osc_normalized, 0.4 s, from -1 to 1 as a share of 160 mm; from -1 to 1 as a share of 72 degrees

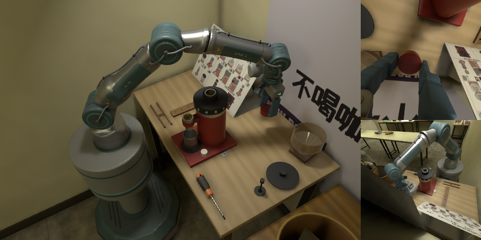R 671 -181 172, 1 14 -99, -3 99 14, 51. Base. Camera 157 -874 980, 15 67 -73, 94 -32 -10

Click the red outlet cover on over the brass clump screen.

[-0.579, -0.088, 0.432, 0.000, 0.002, 0.029, 0.05, 0.000, 0.000, 0.000]
